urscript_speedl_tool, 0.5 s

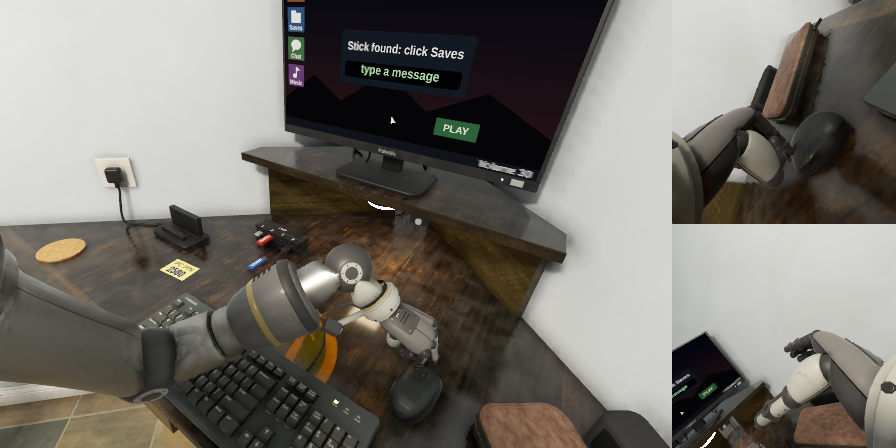R 139 166 1, 7 5 100, 97 -22 -6, 81, tips 13 -10 103, 18 89 104, 3 90 105, -11 90 102, -24 88 86. L 157 453 340, 30 95 13, -79 16 60, 0, tips 18 -37 68, 14 -40 105, 5 -37 63, -9 -34 56, -19 -32 50. Camera 1265, 3 50 86, 100 -6 0

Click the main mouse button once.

speedl(in_tool([0.000, 0.000, 0.000, 0.00, 0.00, 0.00]), a=5) # right
rq_move(0) # right
set_thumb([0.000, 0.000, 0.000]) # right
set_index([0.000, 0.000, 0.000]) # right
set_middle([0.000, 0.000, 0.000]) # right
set_ring([0.000, 0.000, 0.000]) # right
set_little([0.000, 0.000, 0.000]) # right
speedl(in_tool([-0.009, -0.005, -0.040, 0.00, 0.00, 0.00]), a=5) # left
rq_move(255) # left
set_thumb([0.000, 0.000, 0.000]) # left
set_index([0.000, 0.000, 0.000]) # left
set_middle([0.000, 0.000, 0.000]) # left
set_ring([0.000, 0.000, 0.000]) # left
set_little([0.000, 0.000, 0.000]) # left
